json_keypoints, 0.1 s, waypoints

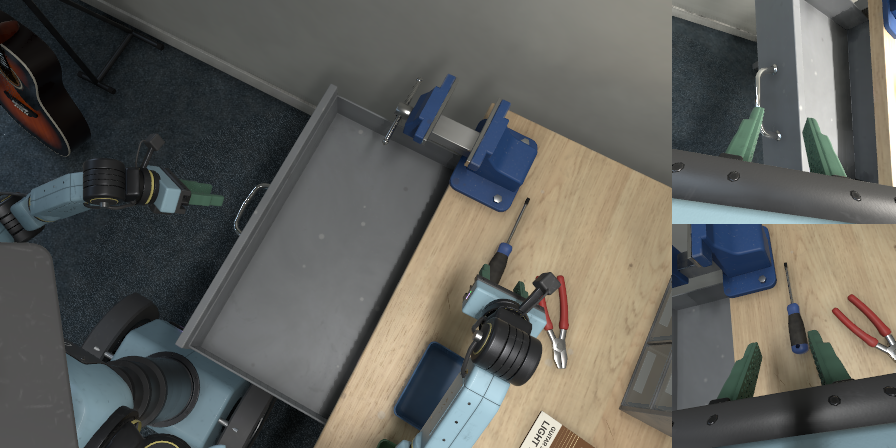R 521 -558 1037, 61 6 -79, 3 -100 -5, 51. L 445 -9 890, 44 -60 -67, -26 -79 55, 44. Camera 270 -385 1951, 22 12 -97, 48 -88 0
{"right": {"points": [447.8, -565.0, 1131.7, 520.3, -522.7, 1038.8, 522.1, -594.0, 1035.1]}, "left": {"points": [392.3, 63.7, 970.0, 436.7, -34.1, 907.7, 453.2, 16.7, 872.5]}}

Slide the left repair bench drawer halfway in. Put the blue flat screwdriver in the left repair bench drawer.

{"right": {"points": [477.2, -573.6, 1099.4, 539.5, -535.4, 997.7, 539.8, -606.8, 996.2]}, "left": {"points": [399.6, 44.3, 940.0, 446.9, -44.4, 867.1, 452.6, 9.6, 833.1]}}
